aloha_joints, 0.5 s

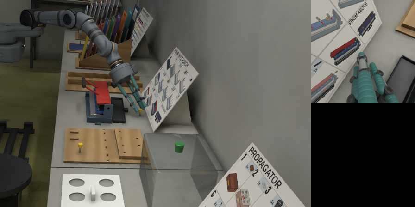R joints -23 69 71 52 -2 14 -35, 704 -440 38, 50 -50 -71, -36 -86 35, 31. Torso joints 709. Base. Camera 386 -2219 742, 20 91 -35, 98 -17 12
[-0.408, 1.197, 1.234, 0.901, -0.041, 0.253, -0.610, 0.24, 0.709, 0.000, 0.000, 0.000]

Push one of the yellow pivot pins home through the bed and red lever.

[-0.409, 1.199, 1.234, 0.902, -0.035, 0.250, -0.614, 0.10, 0.709, 0.000, 0.000, 0.000]
